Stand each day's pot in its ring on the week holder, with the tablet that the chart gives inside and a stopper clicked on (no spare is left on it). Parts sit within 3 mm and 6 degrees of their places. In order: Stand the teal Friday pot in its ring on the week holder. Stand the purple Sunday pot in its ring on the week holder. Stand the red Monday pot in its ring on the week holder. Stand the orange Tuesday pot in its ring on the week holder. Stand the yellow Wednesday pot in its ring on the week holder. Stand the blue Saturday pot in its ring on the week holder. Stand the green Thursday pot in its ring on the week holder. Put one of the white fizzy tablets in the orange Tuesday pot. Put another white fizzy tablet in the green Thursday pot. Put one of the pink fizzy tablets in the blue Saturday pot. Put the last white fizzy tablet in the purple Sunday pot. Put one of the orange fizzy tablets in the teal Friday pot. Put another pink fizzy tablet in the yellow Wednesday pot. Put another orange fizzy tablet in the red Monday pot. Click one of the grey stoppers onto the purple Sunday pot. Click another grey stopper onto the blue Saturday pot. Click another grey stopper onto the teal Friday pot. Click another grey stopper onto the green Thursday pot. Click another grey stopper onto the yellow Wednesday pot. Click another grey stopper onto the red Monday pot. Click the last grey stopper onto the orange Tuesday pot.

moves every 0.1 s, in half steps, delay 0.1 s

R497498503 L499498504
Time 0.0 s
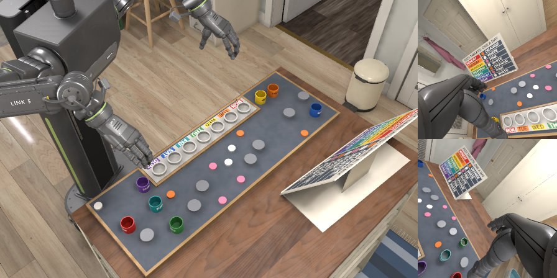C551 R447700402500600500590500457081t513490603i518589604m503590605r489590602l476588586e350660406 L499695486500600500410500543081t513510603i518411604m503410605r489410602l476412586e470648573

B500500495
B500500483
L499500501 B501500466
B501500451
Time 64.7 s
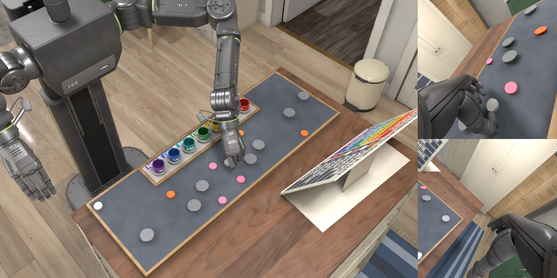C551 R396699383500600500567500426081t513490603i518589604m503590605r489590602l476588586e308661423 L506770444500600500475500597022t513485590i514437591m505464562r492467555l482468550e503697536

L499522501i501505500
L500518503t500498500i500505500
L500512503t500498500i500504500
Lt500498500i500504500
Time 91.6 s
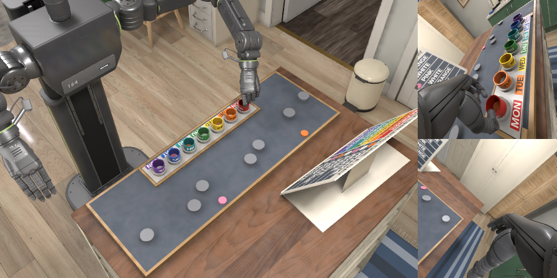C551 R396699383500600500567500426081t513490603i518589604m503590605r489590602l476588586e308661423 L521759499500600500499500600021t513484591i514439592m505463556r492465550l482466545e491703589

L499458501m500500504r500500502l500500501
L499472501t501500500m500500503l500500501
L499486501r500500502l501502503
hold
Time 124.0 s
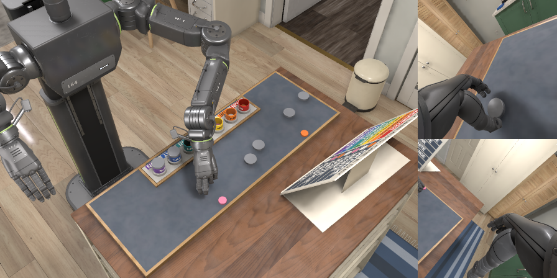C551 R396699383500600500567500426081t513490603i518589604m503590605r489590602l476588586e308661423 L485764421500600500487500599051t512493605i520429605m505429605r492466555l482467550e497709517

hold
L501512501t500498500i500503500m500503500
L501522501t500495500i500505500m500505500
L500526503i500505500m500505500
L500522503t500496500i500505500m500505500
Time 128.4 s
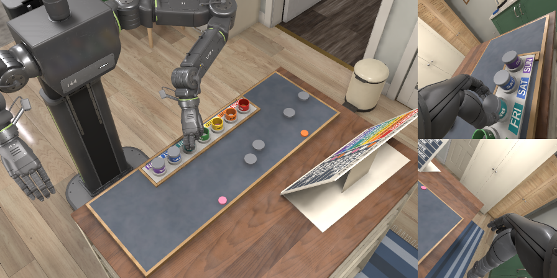C551 R396699384500600500567500426081t513490603i518589604m503590605r489590602l476588586e308660423 L475760457500600499487501599032t512484604i519440605m505441604r492464547l482465543e503707549

hold
hold
hold
L500512503t504464487i499517495m499516494
L500502503t501487498i500506499m500506499
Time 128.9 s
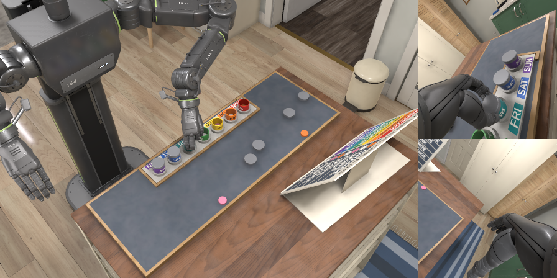C551 R396699384500600500567500426081t513490603i518589604m503590605r489590602l476588586e308661423 L475761457500600499487501599032t512485604i519440605m505441604r492464547l481465542e503708549

L500500503t500501500i500499500m501500500
L500500503t500501500m501499500
L500498503t500501500i499498500m500498500
L499494504i499497500m500498500
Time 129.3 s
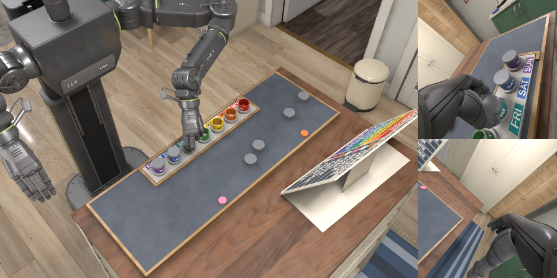C551 R396700383500600500567500426081t513490603i518589604m503590605r489590602l476588586e308661423 L475761457500600500487500599036t512488605i520439605m506440604r492464547l481465542e503708549

L499492504t500504499i500494500m500494500r500501501l500500501
L500490503t501508499i500490500m500489501l501502502
L503478500t501505500i501493500m500491501r500502505l500501503
L513464498m500496500r500501503l501501505
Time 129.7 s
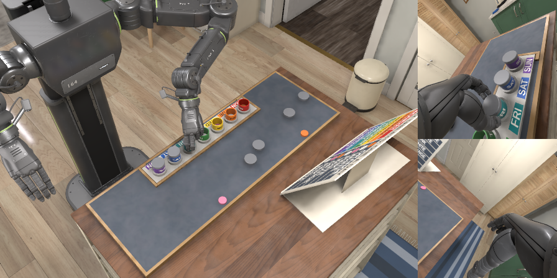C551 R396699383500600500567500426081t513490603i518589604m503590605r489590602l476588586e308661423 L475760457500600500487500599050t512493604i519430605m505431605r492465548l482466544e503707549

L541460492t500499500m500499500r500501506l500501504e502474504
L573468484l500501503
L604488474t500499500l500501502
L622508470l501500501
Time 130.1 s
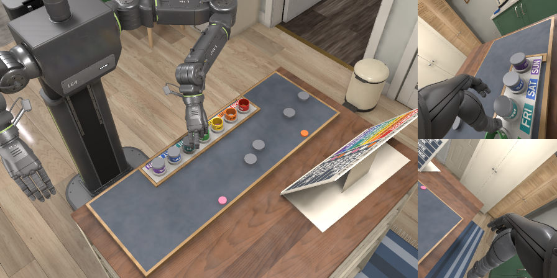C551 R396699383500600500567500426081t513490603i518589604m503590605r489590602l476588586e308661423 L482754455500600500487500599052t513493604i520429605m506429605r492466554l482467549e503704550

L632524468r500500501l501500501
L636532466
L635536468
L631536469
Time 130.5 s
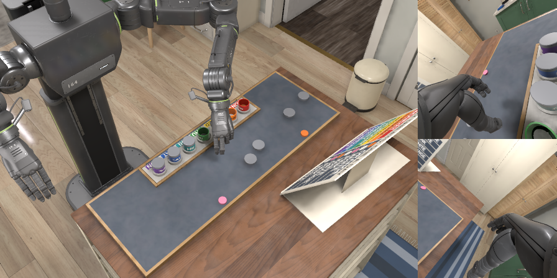C551 R396699383500600500567500426081t513490603i518589604m503590605r489590602l476588586e308661423 L503758450499600501487499599052t513493604i520429605m506429605r492466555l482467550e503705547

L612534474e497516453
L591530479
L561522488
hold
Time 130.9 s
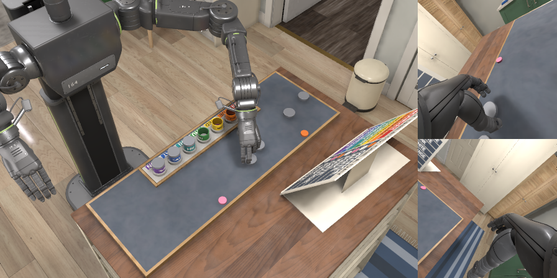C551 R396700383500600500567500426081t513490603i518589604m503590605r489590602l476588586e308661423 L521763446499600501487499599052t513493604i520429605m506429605r492466555l482467550e503708540

hold
hold
hold
hold
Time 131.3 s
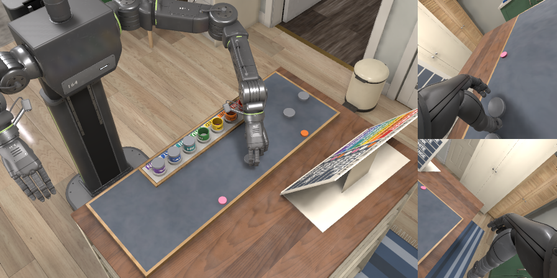C551 R396699383500600500567500426081t513490603i518589604m503590605r489590602l476588586e308661423 L523764445500600500487500599052t513493604i520429605m506429605r492466555l482467550e503708540

L499512499t500496500i500503500m500503500
L499522499t500494500i500506500m500505500
L499526499t500494500m500505500
L499522501t500495500i500505500m500505500
L499514501t500496500i500505500m500505500
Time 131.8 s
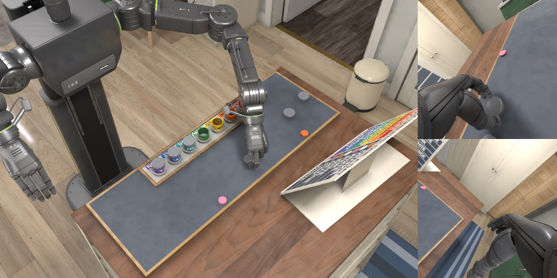C551 R396699383500600500567500426081t513490603i518589604m503590605r489590602l476588586e308661423 L523767445500600500487500599041t513487604i520434605m505434605r492466555l482467550e503710539

Lt500496500i500505500m500505500
Lt500501500i500499500m500505500
L497498503t500499500i499500500m499500500
L492488506t500492499i499504499m500502499r500500499l500500499
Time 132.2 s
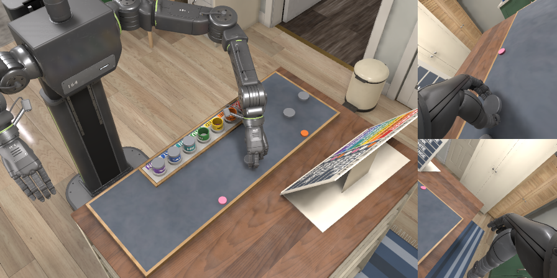C551 R396699383500600500567500426081t513490603i518589604m503590605r489590602l476588586e308661423 L523768445500600500487500599037t513487604i520436605m505438605r492466555l482467550e503710539

L483474512t501486498i499507499m500504498r500500497l500500498
L461464527t501489499i500505500m500504499
L436460541t501489498i500506499m500505499r500500498l501500498
L411458556t501488498i500507499m500506499r500500498l501500498
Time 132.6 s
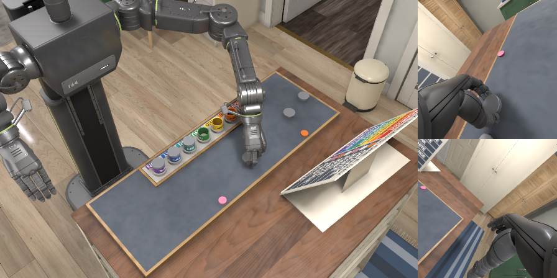C551 R396700383500600500567500426081t513490603i518589604m503590605r489590602l476588586e308661423 L520765447500600500487500599034t513484604i520437605m505438605r492466553l482467548e503708544

L396456567t501486497i499508498m500507498r500500498e501472575
L387456572t501484497m500507498r500500498l500500498
L385458575i499509499m500508498r500500498l500500498
L389466571r500500498
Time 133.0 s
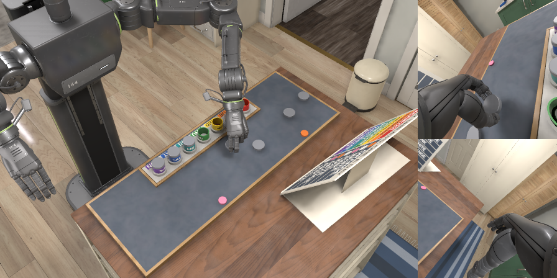C551 R396699383500600500567500426081t513490603i518589604m503590605r489590602l476588586e308661423 L504758457501600500487500599034t513484604i520438605m505439605r492466551l483467546e503704556

L401478564r500500498l500499499
L422496550
L443510537
L465514522
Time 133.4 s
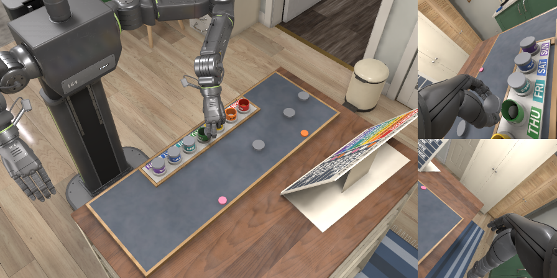C551 R396699383500600500567500426081t513490603i518589604m503590605r489590602l476588586e308661423 L490755466501600500487500599034t513484604i520438606m506439605r492466549l482467544e502704563

Lt502483496i499508498r499499499l500499499
hold
hold
hold
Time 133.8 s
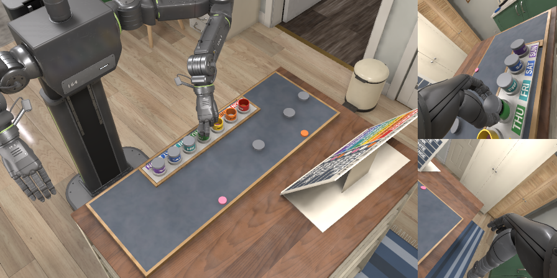C551 R396699383500600500567500426081t513490603i518589604m503590605r489590602l476588586e308661423 L487757468500600500487500599034t513484604i520438605m506439605r491466548l482466543e501704564

L499502501r500499499l500499499
L500506503
L500512503
L500514503
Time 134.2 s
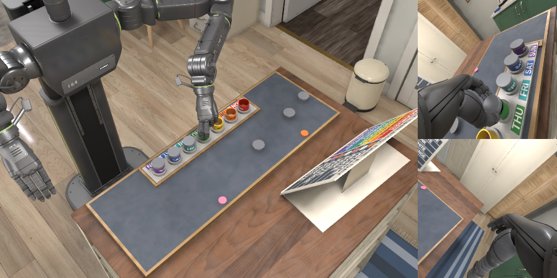C551 R396699383500600500567500426081t513490603i518589604m503590605r489590602l476588586e308661423 L487758468500600500487500599034t513484604i520438605m506439605r491465547l482465543e501705564

L499514501
L499512501
hold
hold
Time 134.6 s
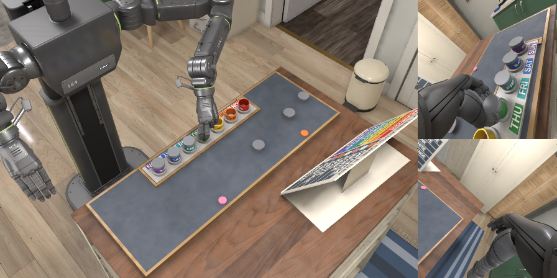C551 R396699383500600500567500426081t513490603i518589604m503590605r489590602l476588586e308661423 L487759468500600500487500599033t513484604i520438605m506439605r491465547l482465542e501705564

hold
L500508500t501479495i499511498m499509497r500499500l500500501
L500512500t503466487i498518495m499516494r500499501
L499516501t504459481i498522493m499519492
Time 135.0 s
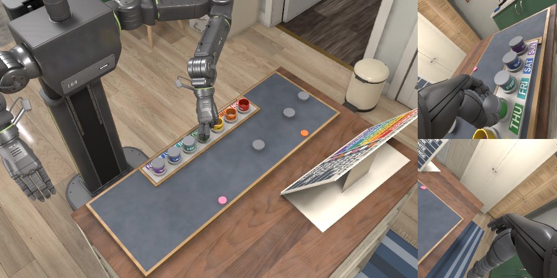C551 R396699383500600500567500426081t513490603i518589604m503590605r489590602l476588586e308661423 L487760468500600500487500599033t513484604i520438605m505440604r492464547l481465543e501706563

L500522503t505457480i497523493m500521492
L500526503r500500499
L501528501l500500499
hold
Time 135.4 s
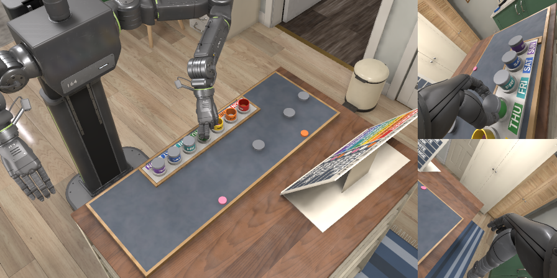C551 R396699384500600500567500426081t513490603i518589604m503590605r489590602l476588586e309661423 L487760468500600499487501599032t512484604i519439605m506440604r492464547l481465543e501706563

hold
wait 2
L500512503t502476493i500512497m499510497
L500504503t500499500i500500501m500500501
L500500503t500501500i500499500m500499500
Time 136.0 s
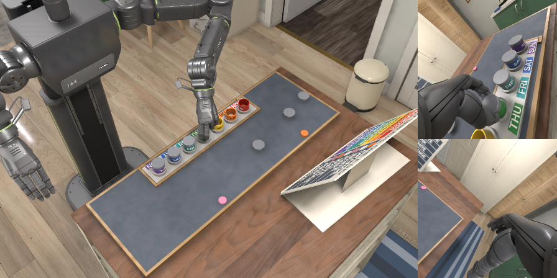C551 R396699383500600500567500426081t513490603i518589604m503590605r489590602l476588586e308661423 L487761468500600499487501599033t512485604i520439605m506441604r492464547l481465542e501706563

L500498503t500501500i499498500m500498500e501490499
L497494503t500501500i499498500m500498500
L497492503t500501500i500497500m500498500
L497492503t500508500i500492500m500492501r500501503l501501503
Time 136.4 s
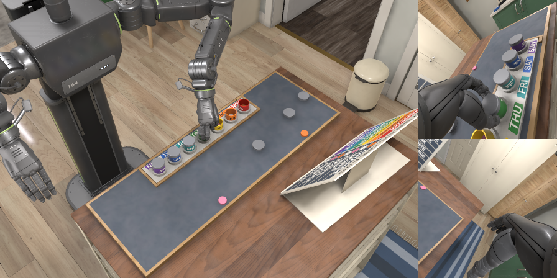C551 R396699383500600500567500426081t513490603i518589604m503590605r489590602l476588586e308661423 L487761468500600500487500599038t512488604i519437605m506438604r492464547l481465542e501705563

L499490501t500507500i501491500m500491501l500501503
L503480500t501504500i501495500m499494501r500501506l501503504
L511468500500498500500r500501504l500501503
L537468493499496499500t500499500r500500503
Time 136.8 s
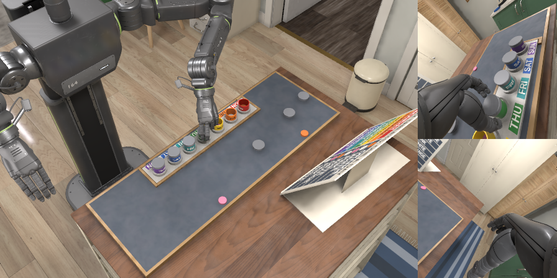C551 R396699383500600500567500426081t513490603i518589604m503590605r489590602l476588586e308661423 L487759468500600500487500599052t512494604i520429605m506429605r492466552l482467546e501704563

L566478488499492499500t500499500r500500502l500500502
L593498483500490500500
L611512478500490500500
L622522475500490500500r500500501l501500501
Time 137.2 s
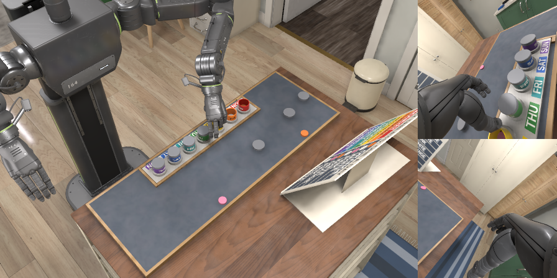C551 R396699383500600500567500426081t513490603i518589604m503590605r489590602l476588586e308661423 L497756466500600500483500599052t513493604i520429605m505429605r492466554l482467549e502704562

L625528475499488499500
L624528477499488499500
L620528478499488499500l500500501
L603528482e504510455
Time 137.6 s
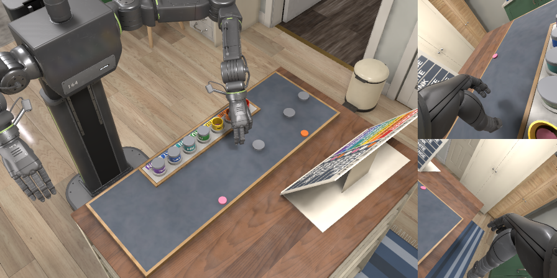C551 R396699383500600500567500426081t513490603i518589604m503590605r489590602l476588586e308661423 L517760462499600500477500597052t513493604i520429605m505429605r492466555l482467550e503706557

L583526485e503508459
L553518490
L528510496
hold
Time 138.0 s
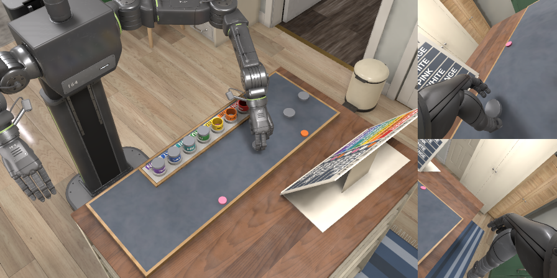C551 R396700383500600500567500426081t513490603i518589604m503590605r489590602l476588586e308661423 L530764459499600500475500597052t513493604i520429605m505429605r492466555l482467550e503707552

hold
hold
hold
L499510501t500497500i500503500m500503500
L499522501t500495500i500505500m500505500
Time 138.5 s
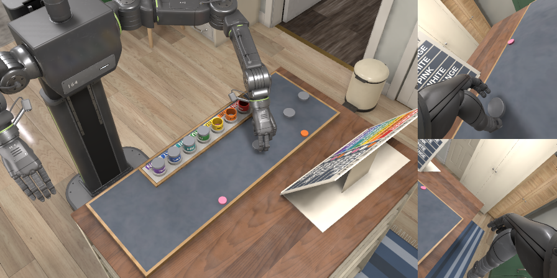C551 R396699383500600500567500426081t513490603i518589604m503590605r489590602l476588586e308661423 L531764459500600500475500597051t513493604i520429605m505429605r492466555l482467550e503707552

L499526501t500495500i500505500m500505500
L499522501t500495500i500505500m500505500
L500514500t500496500i500505500m500505500
Lt500496500i500505500m500505500
